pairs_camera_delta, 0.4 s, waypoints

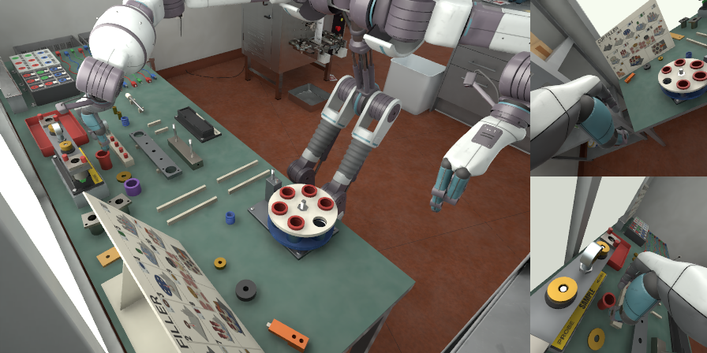R -471 -106 1001, -2 74 67, -66 -51 55, 28, tips 22 25 153, 22 92 155, 8 54 92. L 360 39 701, -3 75 66, 72 -44 53, 28, tips 21 -24 153, 22 -92 155, 9 -54 92. Base. Camera 710, 3 -74 -67

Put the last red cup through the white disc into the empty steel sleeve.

R: position x=-9 y=+7 z=+10 rotation rx=+0.1 ry=+1.3 rz=+1.8 grip=+1 thumb thumb_x=-1 thumb_y=+0 thumb_z=+0 index index_x=+0 index_y=+0 index_z=+0 middle middle_x=+0 middle_y=+0 middle_z=+0 | L: position x=+0 y=+0 z=+0 rotation rx=+0.1 ry=+0.7 rz=+0.3 grip=+1 thumb thumb_x=+0 thumb_y=+0 thumb_z=+0 index index_x=+0 index_y=+0 index_z=+0 middle middle_x=+0 middle_y=-1 middle_z=+0 | base forward=+0 left=+0 turn_left=+0.0
